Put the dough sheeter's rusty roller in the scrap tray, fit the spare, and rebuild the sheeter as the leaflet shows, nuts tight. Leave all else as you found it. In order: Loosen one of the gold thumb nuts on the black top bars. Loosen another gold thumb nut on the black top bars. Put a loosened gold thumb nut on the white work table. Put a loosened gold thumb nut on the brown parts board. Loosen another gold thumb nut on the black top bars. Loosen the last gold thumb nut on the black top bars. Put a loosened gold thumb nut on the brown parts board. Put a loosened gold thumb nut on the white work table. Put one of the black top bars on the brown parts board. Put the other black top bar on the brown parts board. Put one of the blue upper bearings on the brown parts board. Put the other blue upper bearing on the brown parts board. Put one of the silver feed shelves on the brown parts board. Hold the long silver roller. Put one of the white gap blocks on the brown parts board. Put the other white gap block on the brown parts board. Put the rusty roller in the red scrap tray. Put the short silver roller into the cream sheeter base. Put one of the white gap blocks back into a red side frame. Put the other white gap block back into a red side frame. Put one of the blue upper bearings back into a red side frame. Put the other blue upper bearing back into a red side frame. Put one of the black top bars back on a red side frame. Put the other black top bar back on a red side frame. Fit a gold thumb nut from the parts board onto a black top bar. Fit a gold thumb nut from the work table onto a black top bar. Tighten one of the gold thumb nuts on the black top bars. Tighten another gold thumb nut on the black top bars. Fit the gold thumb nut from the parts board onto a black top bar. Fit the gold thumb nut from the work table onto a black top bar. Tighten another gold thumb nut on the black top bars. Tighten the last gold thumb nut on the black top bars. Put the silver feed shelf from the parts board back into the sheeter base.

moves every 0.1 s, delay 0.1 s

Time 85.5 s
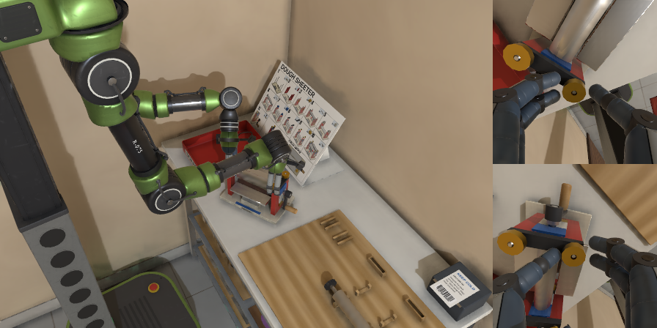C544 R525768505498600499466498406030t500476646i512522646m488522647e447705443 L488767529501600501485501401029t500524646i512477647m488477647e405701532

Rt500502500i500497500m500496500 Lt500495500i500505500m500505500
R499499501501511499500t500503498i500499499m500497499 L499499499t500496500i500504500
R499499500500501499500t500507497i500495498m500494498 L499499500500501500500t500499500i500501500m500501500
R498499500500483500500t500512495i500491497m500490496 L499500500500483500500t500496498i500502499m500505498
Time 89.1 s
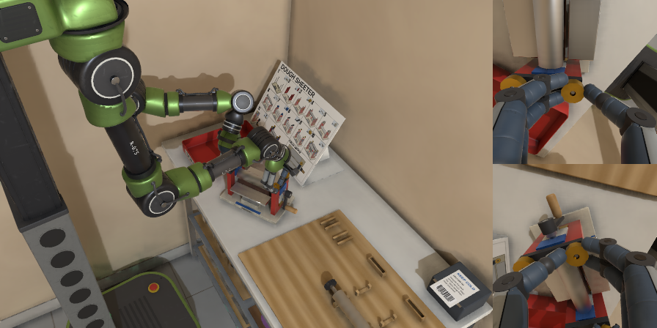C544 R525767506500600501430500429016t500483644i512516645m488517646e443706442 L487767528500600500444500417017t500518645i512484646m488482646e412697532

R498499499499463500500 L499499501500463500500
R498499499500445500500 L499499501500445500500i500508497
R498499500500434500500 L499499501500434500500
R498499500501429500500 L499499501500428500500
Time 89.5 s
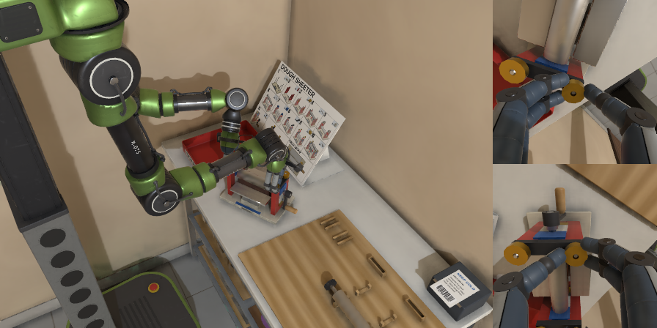C544 R525767506500600499463499407016t500482644i512515645m488516646e445705442 L488767528500600500481500402017t500518645i512485646m488483646e408699532

R498499500501426500500 L499499500500426499500
R498499499501425501500 L498499500500425499500
R498499499501425501500 L498499500500425499500
R498499499501427501500 L498499500499426498500
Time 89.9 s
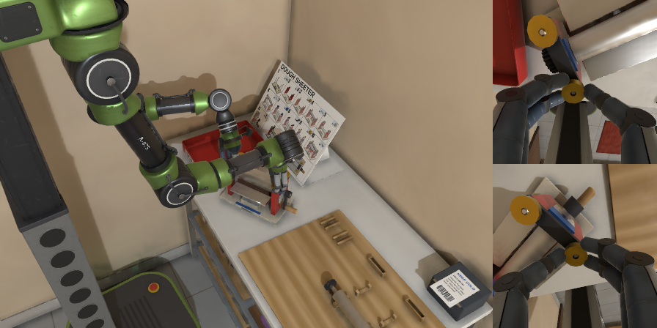C544 R525767506501600499541499409016t500482644i512515645m488516646e455703447 L488767529499600501557502418017t500518645i512485646m488483646e395704530

R498499498500430502500 L498499499499429498500
R498499498500440502500t500508497i500496498m500494498 L499498498500440498500t500492497i500505498m500506498
R498499498499461502500t500501500i500499500m500499500 L499498498500461498500t500499500i500501500m500501500
R499499498500488501500t500499500i500501500m500501500 L499499498500488498500t500501500i500499500m500499500
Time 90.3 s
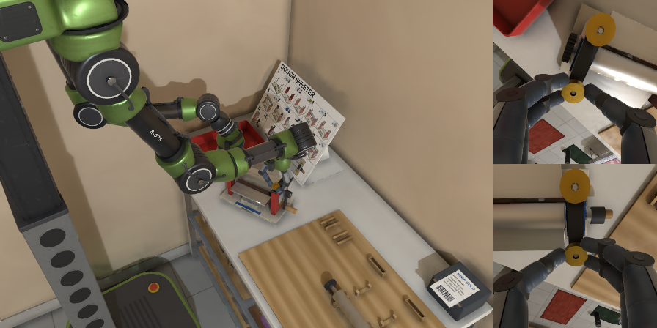C544 R525767506501600500592500460016t500482644i512515645m488516646e466698454 L488767529498600500598502478017t500518645i512485646m488482646e386706527

R499499499499520500500t500497500i500502500m500502500 L499499497500519499500t500503500i500498500m500498500
R499499499500544500500t500497500i500504500m500504500 L499499497500544499500t500504500i500497500m500497500
R499500499500561500500t500494500i500508500m500507500 L499499498500561500500t500506500i500493500m500494500
R499499499500569500500t500493500i500509500m500507500 L500499499499569499500t500507500i500490500m500494500
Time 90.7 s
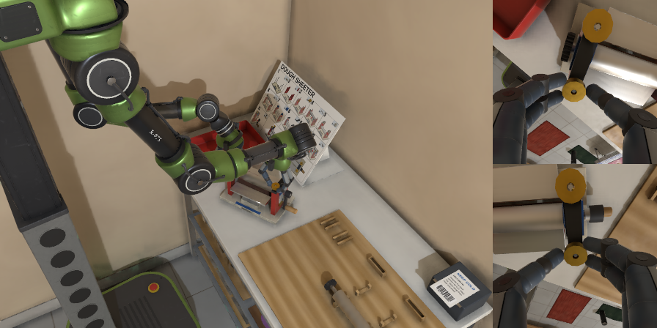C544 R525767506500600500582499442023t500478645i512518645m488519646e466699453 L487767529499600501591502459024t500522645i512482646m488479647e385706527

R499499500501573500500t500494501i500507501 L501498499499572499500t500505500i500493500
R499499501501573500500t500497501m500503501 L500498499498574499500
R499499501501574500500 L500498500498574499500
R499498501501573499500t500505500i500496500m500496500 L499498500498574500500t500495500i500504500m500505500
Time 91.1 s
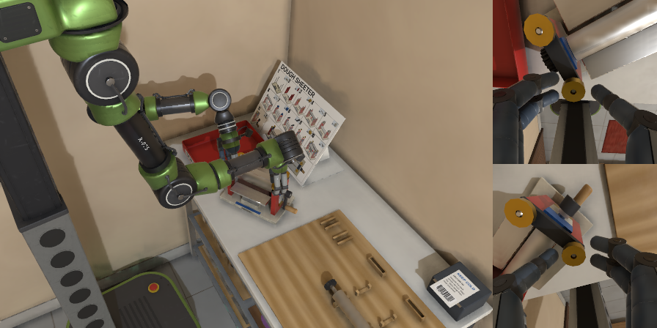C544 R525768505499600499516499401037t500472646i512526646m488525646e455703446 L487767529500600501535501406036t500528645i512474646m488474647e395704530

R500498501501570498500t500511500i500490500m500495500 L499499500499571500500t500494500m500504500
R500498501501566498500t500508500m500495500 L499498499499566501500t500496499m500504499
R500498501502549498500t500505500i500496500m500495500 L498498499500549501500t500496500i500504500m500505500
Rt500499499i500497500m500495500 L499498499t500496500i500504500
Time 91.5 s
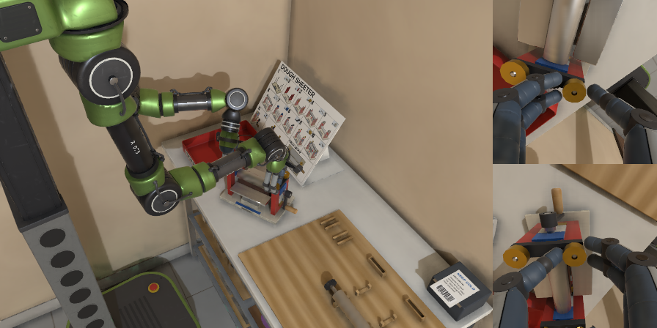C544 R525767506499600499443498418024t500479646i512518646m488521647e445705442 L488767529501600500459501409027t500522645i512478646m488478646e408699532

R499498500501511499500t500504499i500499500m500499500 L499499499500511501500t500497501i500504501m500504501
R499499500500501499500t500509497i500495498m500496498 L499499500500501500500t500496500i500504500m500504500
R498499500499483500500t500514496i500491497m500493497 L499499500500483500500t500499500i500501500m500502500
R498500500499462500500t500513495i500490497m500492497 L499500500500462500500t500495498i500503498m500505498
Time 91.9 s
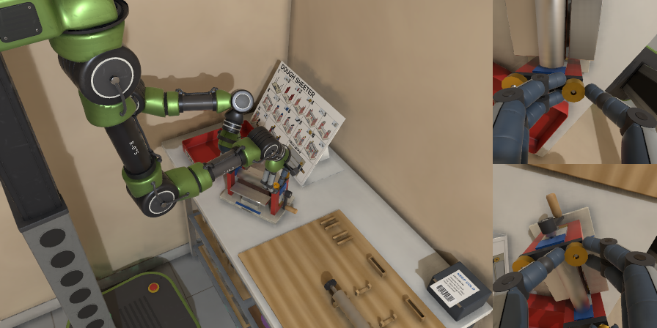C544 R525767506500600500431500427019t500481645i512517646m488518646e443706441 L487767528500600500446500416020t500519645i512482647m488482647e412698532

R498499500500444500500t500513495i500490497m500492497 L500500500500444500500t500495498
R498499500501434500500t500515494i500490496m500491497 L500500500500434500500t500493498i500504499m500506498
R497499500501429500500 L500499500500429500500t500491497i500504499m500506498
R497499500501426500500 L500499500500427499500t500490497i500505499m500507498
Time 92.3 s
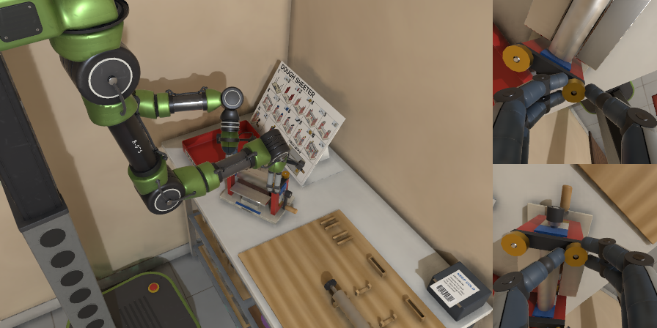C544 R525767506500600499482499402018t500481645i512515646m488516646e447705443 L488767529499600501502501400018t500519645i512484645m488483646e404701532

R498499499501425501500 L499499500500427499500t500489496i500505498m500509497
R498499499501425502500 L499499500500427499500t500488496i500506498m500510497
R498499498501427502500 L499499500500428498500t500487495i500507498m500511497
R498498498501429502500 L499499500500430498500t500486494m500511496
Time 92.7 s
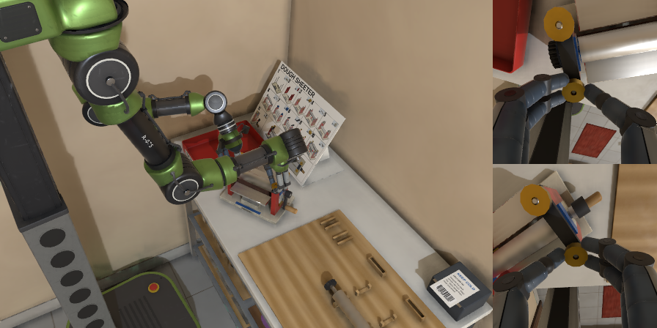C544 R525767506501600499559499420017t500481645i512515646m488516646e458702449 L488767529498600501574502433016t500518645i512485645m488484646e391705529

R498498498500441502500t500508497i500495498m500496499 L500499499500442498500t500492497i500504499m500506498
R498498498500462502500t500501500i500499500m500499500 L500499499500463498500t500499500i500500499m500501500
R499499498500490501500t500499500i500501500m500501500 L500499499500492499500t500502500i500498500m500499500
R499499499500522500500t500497500i500502500m500503500 L499499498501523499500t500503501i500498500m500498500
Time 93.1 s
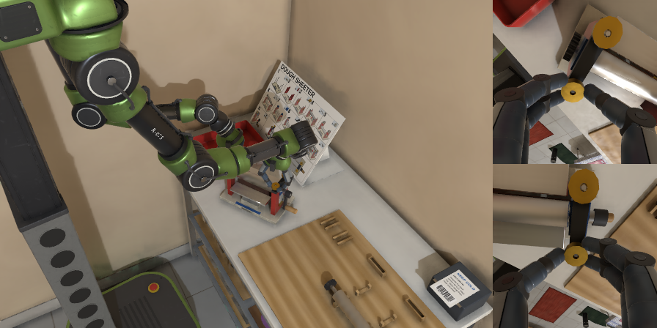C544 R525767506500600500594500466020t500480645i512517646m488517646e468697455 L488767529499600499599500486018t500518645i512484645m488482647e385706527

R499499499500546500500t500497500i500503500m500504500 L499499498501547500500t500504500i500497500m500497499
R499499500500562500500t500494500i500508500m500507500 L499499498500562500500t500507500i500493500m500492499
R499499500500569500500t500494500m500506500 L499499499499569499500i500492501
R499499501501572500500t500496500i500506500m500505500 L500499499499573499500t500505500m500495500
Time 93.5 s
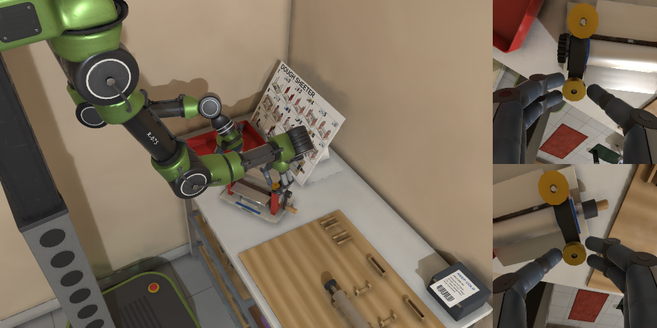C544 R525767506500600499568499427030t500475645i512522646m488522646e463700451 L488767529498600501581502441028t500524645i512479646m488477646e387705528

R499499501501573500500 L500499499499574499500
R499499501501574500500 L500498499499574500500
R499498500501573499500t500506500i500495500m500495500 L499498500498573500500t500495500i500505500m500505500
R499498500501570498500t500503500i500499500m500500501 L499498500499570501500i500504500m500504500
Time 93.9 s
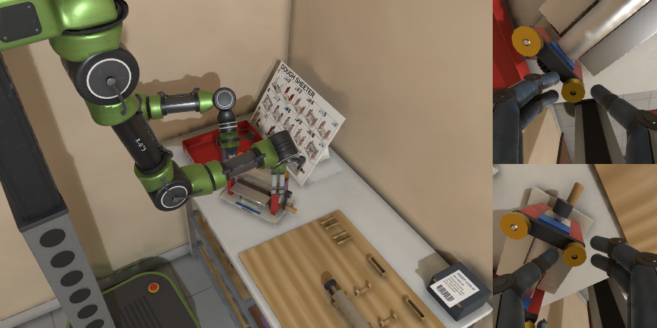C544 R525767506499600498493498400036t500473645i512526646m488526646e452704445 L488767529500600501513501401035t500527645i512474647m488474646e398703531

R500498501501565498500t500505499i500497500m500497500 L498498500499565501500t500496499i500504499
R500498502502547498500t500505500i500496500m500496500 L498498499499548501500t500496500i500505500m500504500
R500498502502527498500
Rt500504500i500496500m500496500 Lt500497501m500504501
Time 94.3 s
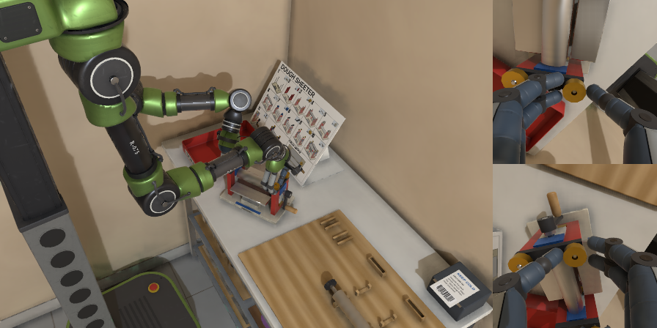C544 R525767506499600500434499425025t500479645i512521646m488521646e444706442 L488767529501600500449500414024t500521645i512480646m488479646e411698532

Rt500503500i500496500m500496500 Lt500496500i500503500m500504500
R498500500t500501500i500499500m500498500 Lt500499500i500501500m500501500
Rt500504498i500498499m500497499 Lt500494497i500505498m500504498
Rt500506498i500497499m500496499 Lt500488495i500509497m500509497
Lt500487494i500510496m500510496
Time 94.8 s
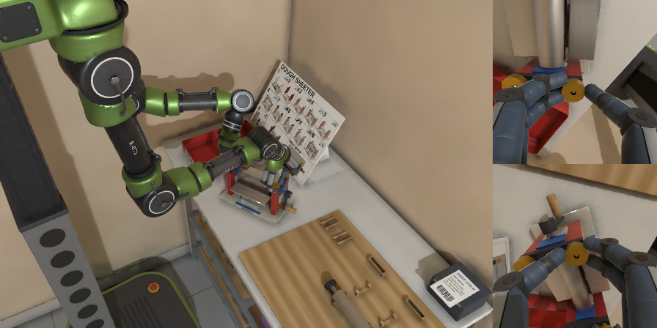C544 R525767506500600501429501429019t500482645i512518646m488519646e443706442 L487767528500600500445500417019t500518645i512484646m488482646e412697532

Rt500507498i500497499m500495498 Lt500487495i500510497m500511496
R498500499t500508497i500496499m500494498 Lt500489496i500508497m500509497
Ri500495499 Lt500492498i500505499m500507498
Rt500509497i500494498m500493498
Rt500511496i500493498m500492497
Rt500512495m500491497 Lt500491497i500506498
Rt500514495i500492497m500490497
hold
R498500499499491500500 L499500500500492500500
R498500499499472500500t500513495 L499500500501473500500
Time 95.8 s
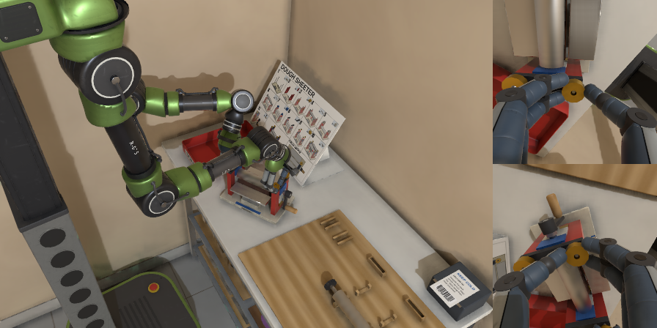C544 R525767506500600501430501429016t500483645i512516645m488517646e443706441 L488767528500600500445500417017t500518645i512485646m488482646e412697532

R498500499499454501500 L499500500501454500500
R498500499500439501500 L499499500500439500500t500490497
R498500499501431500500 L499499500500431500500t500489496i500506498m500508497
R498500499501427500500 L499499500499427499500t500487495i500508497m500510497
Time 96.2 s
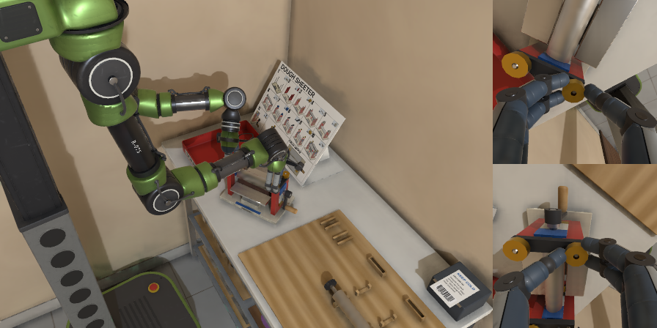C544 R525767506500600499471498404016t500483645i512515645m488517646e446705443 L488767529500600501491501400017t500518645i512485646m488482646e406700532

R498500498502425500500 L499499500499426499500
R498500498501424501500 L499499500500426499500
R498500498501425501500 L499499499500426499500
R498500498500428502500 L499500499500429498500
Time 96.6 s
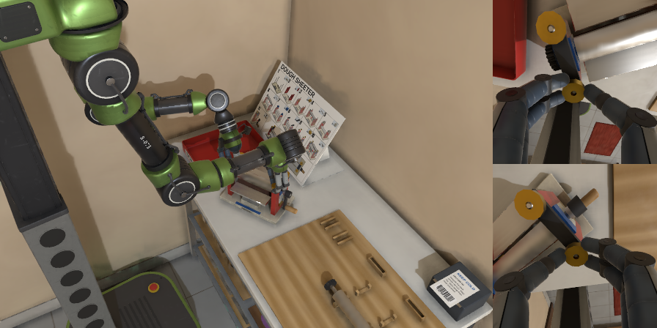C544 R525767506501600499550499414016t500483645i512515645m488516646e456703447 L488767529498600501566502425016t500518645i512485646m488483646e393704530

R498499498500433502500 L499499499500433498500
R499497498500450502500 L500497498500450498500
R499495498500470501500 L500495498
L500495498500487498500
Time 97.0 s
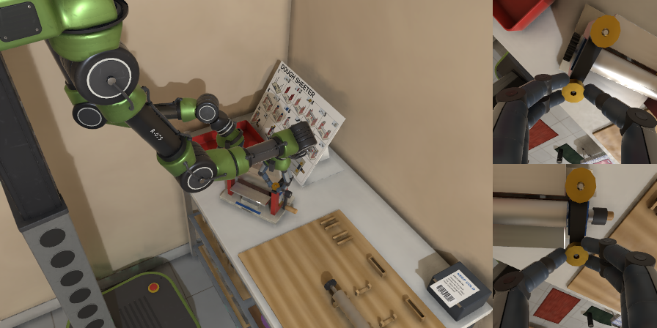C544 R524767506500600500593500464016t500483645i512515645m488517646e467698454 L488767529499600500599501483016t500517644i512485646m488482646e385706527

hold
Lt500489496
hold
Lt500488496i500509497m500511496
hold
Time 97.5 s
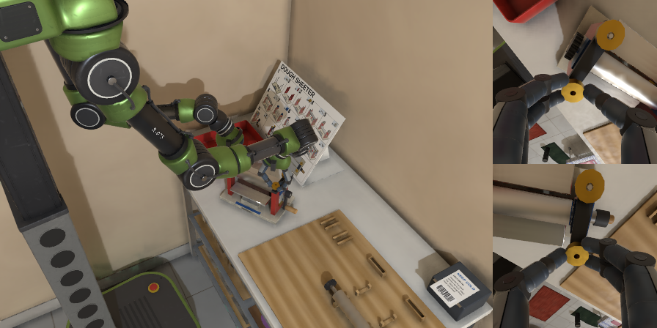C544 R524766506500600500596500471016t500483645i512516645m488517646e468697456 L488766529500600500600500490016t500517644i512485646m488482646e384706527

hold
R500501499
R500503499t500508497i500496499m500495498
R500503499500501500500t500501500i500499500m500499500
R500502498500510500500t500499500i500501500m500501500
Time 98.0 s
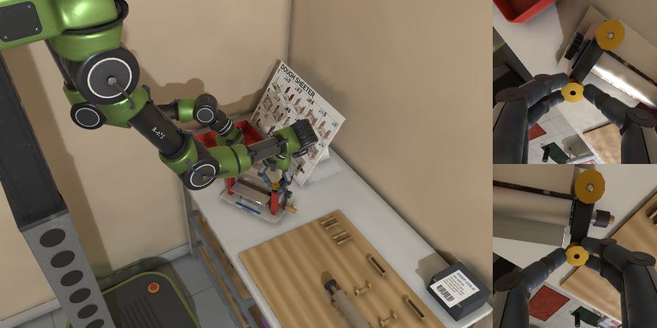C544 R524767506500600500596500471017t500483645i512516645m488517646e468697456 L488766529500600500600500490016t500517645i512485646m488482646e384706527

R500500499500530500500t500498500i500502500m500502500
R499500499500551500500t500497500i500504500m500504500
R499500499500565500500t500494500i500507500m500507500
R499499499501571500500t500492500i500508500m500507500
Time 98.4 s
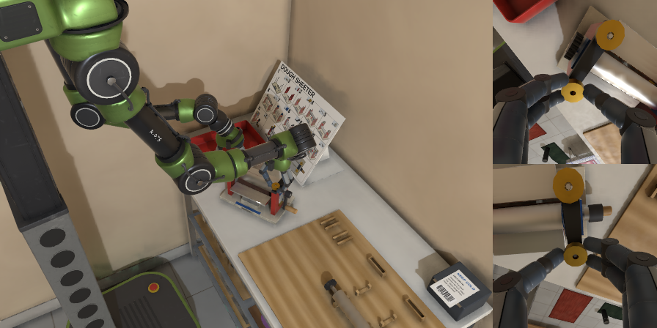C544 R525768506500600499580499440023t500479645i512519645m488520646e466699453 L488766529500600500600500490016t500517645i512485646m488482646e384706527

R499499500501573500500i500506501
R499499500501574500500t500497500
R499499500501574499500i500502501
R499498500501573499500t500506500i500494500m500494500
